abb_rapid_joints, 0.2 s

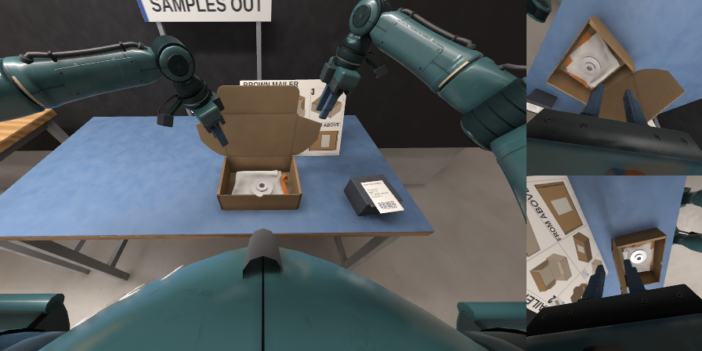R joints 93 28 -76 61 95 -97 -56, 591 -173 268, 2 22 -98, -100 -1 -2, 34. L joints 100 38 -95 97 95 -75 3, 516 122 228, 19 -20 -96, 82 57 4, 35. Torso joints 403. Base. Head 0 49. Camera 107 0 528, 66 0 -75, 0 -100 0
T_ROB_R: MoveAbsJ [92.7,28.0,-75.6,60.8,94.7,-97.0,-56.2], vmax, fine, tool0;
T_ROB_R: g_MoveTo 34.2;
T_ROB_L: MoveAbsJ [100.3,38.5,-94.9,96.7,95.1,-75.2,2.9], vmax, fine, tool0;
T_ROB_L: g_MoveTo 35.0;
Set_torso [403.0];
Set_base [0.0,0.0,0.0];
Set_head [0.0,48.6];

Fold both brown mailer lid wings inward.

T_ROB_R: MoveAbsJ [92.8,28.1,-75.6,60.8,94.7,-97.1,-56.2], vmax, fine, tool0;
T_ROB_L: MoveAbsJ [100.7,39.9,-91.6,88.3,101.9,-82.4,-23.2], vmax, fine, tool0;
